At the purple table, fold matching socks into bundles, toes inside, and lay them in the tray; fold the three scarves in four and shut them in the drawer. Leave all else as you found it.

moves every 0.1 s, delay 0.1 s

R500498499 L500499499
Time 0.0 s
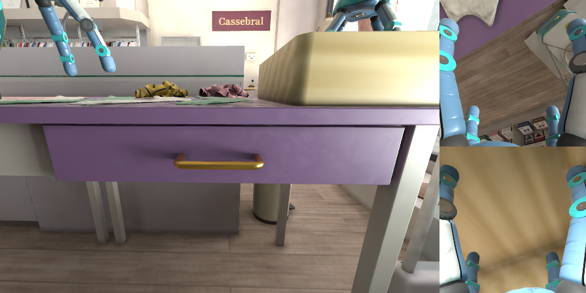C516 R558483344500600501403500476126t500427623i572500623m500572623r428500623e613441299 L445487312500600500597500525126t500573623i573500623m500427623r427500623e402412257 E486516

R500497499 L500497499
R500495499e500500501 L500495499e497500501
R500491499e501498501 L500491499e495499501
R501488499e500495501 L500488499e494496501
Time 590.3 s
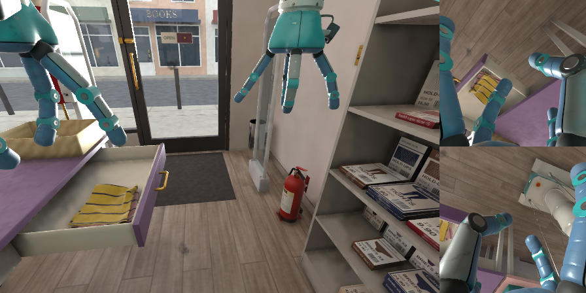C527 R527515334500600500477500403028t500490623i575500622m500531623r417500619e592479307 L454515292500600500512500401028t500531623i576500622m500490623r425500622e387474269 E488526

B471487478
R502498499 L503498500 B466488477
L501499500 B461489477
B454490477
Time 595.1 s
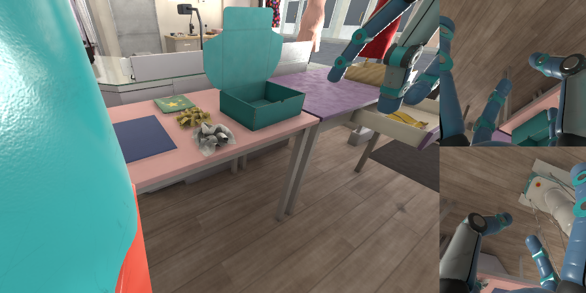C535 R608512240500600500401500488028t500490623i575500622m500531623r417500619e605476170 L543512293500600500411500455028t500531623i576500622m500490623r425500622e498471348 E558535

hold
hold
hold
hold
hold
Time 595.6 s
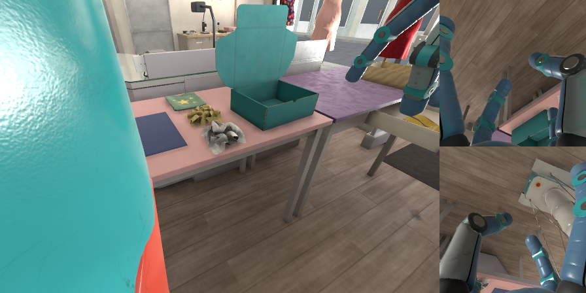C535 R608512236500600500400500491028t500490623i575500622m500531623r417500619e603476166 L545512292500600500409500458028t500531623i576500622m500490623r425500622e502471348 E560535

E494500
E474500
E442500
E409500
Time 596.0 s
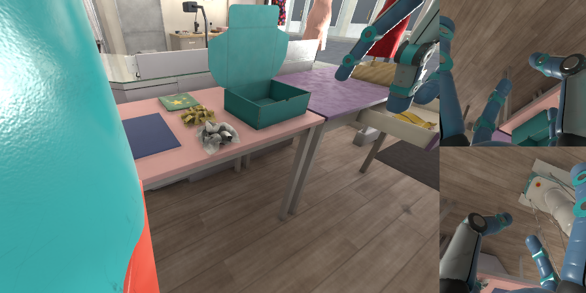C535 R608512243500600500401500485028t500490623i575500622m500531623r417500619e607476173 L541512295500600500412500452028t500531623i576500622m500490623r425500622e494471348 E556535

E382500
E368500
E368500
E382500
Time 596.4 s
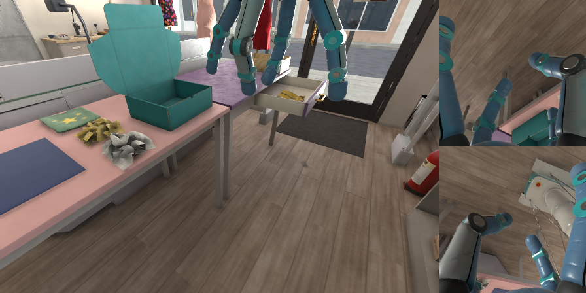C535 R588512294500600500420500439028t500490623i575500622m500531623r417500619e621476232 L505512307500600500446500416028t500531623i576500622m500490623r425500622e438471331 E528535

E410500
E446500
hold
hold
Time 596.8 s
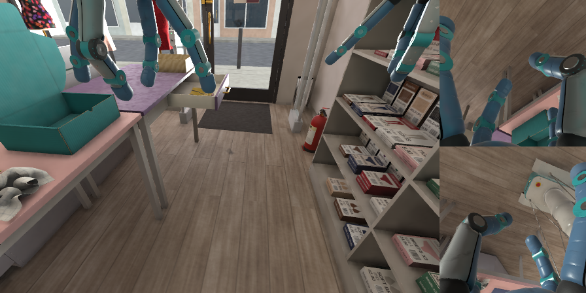C535 R558512322500600500448500414028t500490623i575500622m500531623r417500619e611476277 L476512304500600500481500402028t500531623i576500622m500490623r425500622e405471302 E506535

hold
hold
hold
hold
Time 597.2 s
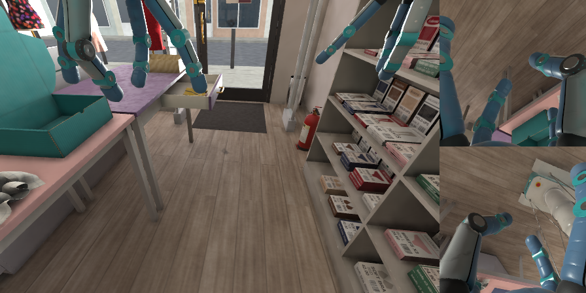C535 R556512323500600500450500414028t500490623i575500622m500531623r417500619e610476279 L474512304500600500483500402028t500531623i576500622m500490623r425500622e403471300 E505535

hold
B500500504
B500500512
B500500524
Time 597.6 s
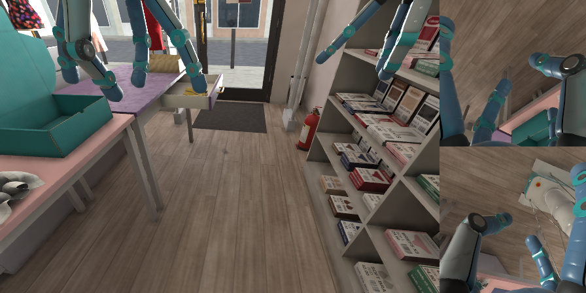C535 R556512323500600500450500414028t500490623i575500622m500531623r417500619e610476279 L474512304500600500483500402028t500531623i576500622m500490623r425500622e403471301 E505535

B500501534
R498498499 B500502541
L499499499 B500503547
B500505554
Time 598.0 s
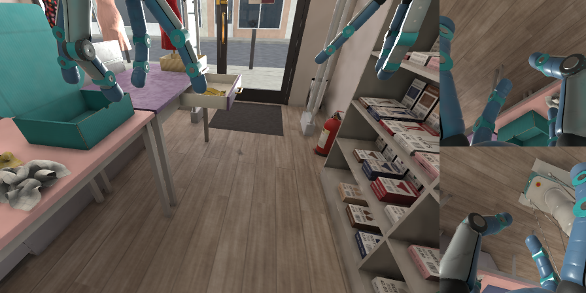C535 R556512324500600500450500413028t500490623i575500622m500531623r417500619e611476278 L474512304500600500483500402028t500531623i576500622m500490623r425500622e405471302 E505535

L499499500 B500506561
B500508564
B500511567
R500499500 B501513573
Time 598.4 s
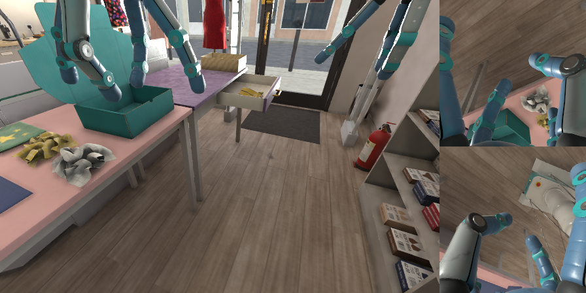C535 R556512324500600500450500414028t500490623i575500622m500531623r417500619e612476277 L474512304500600500483500402028t500531623i576500622m500490623r425500622e405471303 E505535

R499499500 B501515577
B502518577
B503521578
L499499500 B504524575
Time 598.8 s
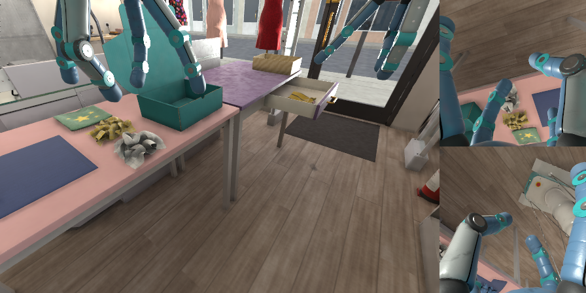C535 R556512324500600500450500414028t500490623i575500622m500531623r417500619e612476275 L474512304500600500483500402028t500531623i576500622m500490623r425500622e406471304 E505535

B504526568
B504529564
B503532560
B502534554
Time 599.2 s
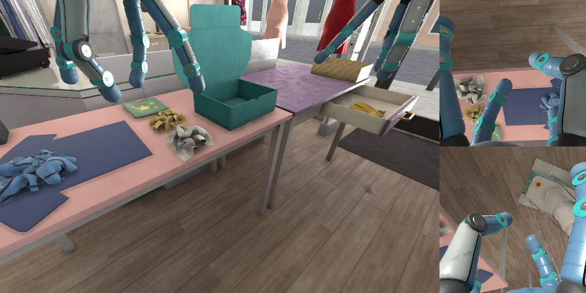C535 R556512324500600500450500414028t500490623i575500622m500531623r417500619e611476276 L474512304500600500483500402028t500531623i576500622m500490623r425500622e405471303 E505535

B502537549
B502539546
B502541535
B501543524
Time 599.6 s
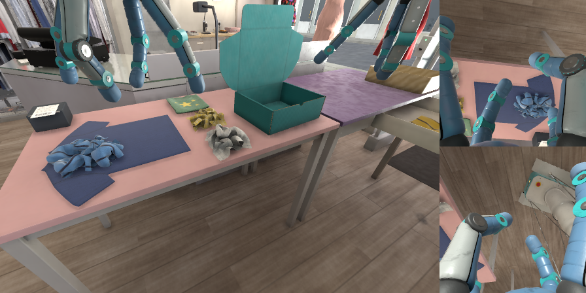C535 R556512324500600500450500414028t500490623i575500622m500531623r417500619e611476277 L474512304500600500483500402028t500531623i576500622m500490623r425500622e404471302 E505535

B500545516
B499546514
L500498497 B499547511
R500498498 B499547507
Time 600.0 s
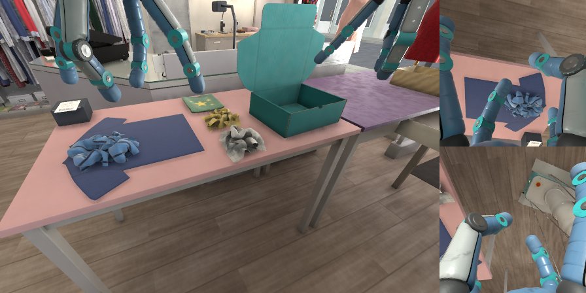C535 R556512324500600500450500414028t500490623i575500622m500531623r417500619e610476279 L474512304500600500483500402028t500531623i576500622m500490623r425500622e403471300 E505535

B499548506
B501548514
B505549527
R497499501 B509550527
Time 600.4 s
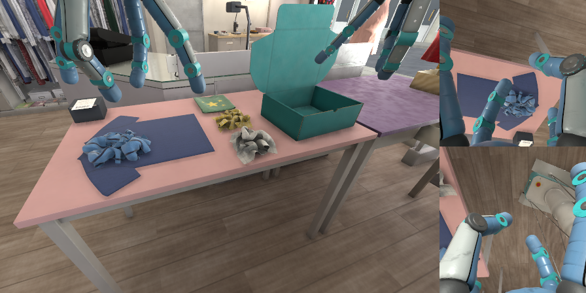C535 R556511324500600500450500413028t500490623i575500622m500531623r417500619e611476277 L474511304500600500483500402028t500531623i576500622m500490623r425500622e404471302 E505535

L499500503 B510551534
B512552541
B515555544
B516557548
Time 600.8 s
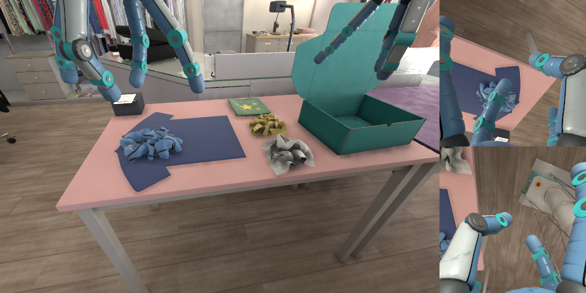C535 R556512324500600500450500414028t500490623i575500622m500531623r417500619e611476276 L474512304500600500483500402028t500531623i576500622m500490623r425500622e404471302 E505535

B516559553
R499499500 B516561554
B516563548
B514566541
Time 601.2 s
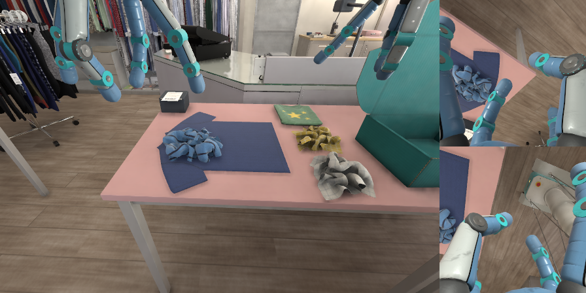C535 R556512324500600500450500413028t500490623i575500622m500531623r417500619e611476275 L474512304500600500483500402028t500531623i576500622m500490623r425500622e405471302 E505535

R500499500 B512568534
B510570525
B507572514
B505574502
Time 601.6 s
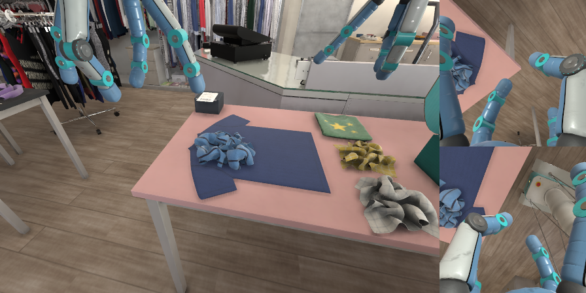C535 R556512324500600500450500414028t500490623i575500622m500531623r417500619e610476277 L474512304500600500483500402028t500531623i576500622m500490623r425500622e404471301 E505535

B505576489
R502498496 B509575490
B520574515
B540573499
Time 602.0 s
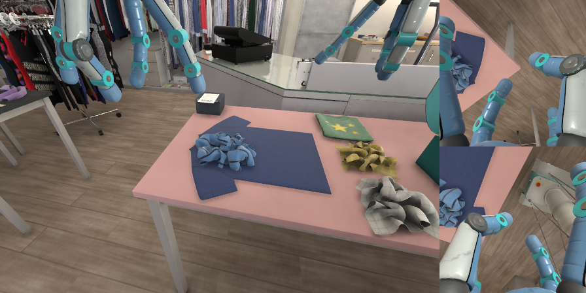C535 R556511324499600501450500414028t500490623i575500622m500531623r417500619e610476278 L474511304499600501483501402028t500531623i576500622m500490623r425500622e404471303 E505535

B553569480
B558568478
L504497497 B559567478
B557566477
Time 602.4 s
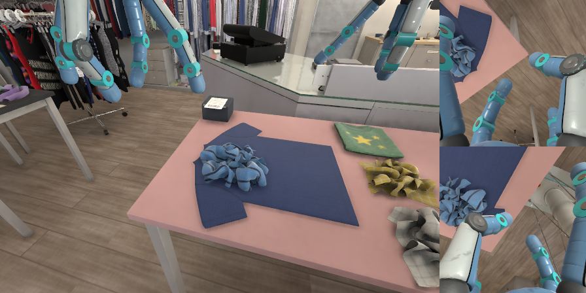C535 R556512323500600500450500414028t500490623i575500622m500531623r417500619e609476276 L474512304499600500483500402028t500531623i576500622m500490623r425500622e401471297 E505535

B549565476
B537565476
B523565476
hold
